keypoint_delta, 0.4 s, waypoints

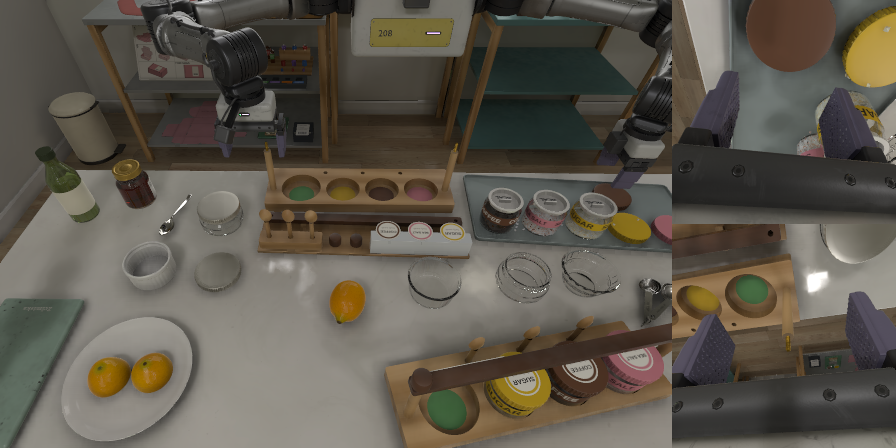R -158 453 617, 0 100 0, -100 0 1, 94. L 611 561 668, 0 100 0, -6 0 -100, 68. Base. Camera 646, 0 74 68, 100 1 0

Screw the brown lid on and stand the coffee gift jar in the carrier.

R500500500 L500500499498501479501500523 B500501500
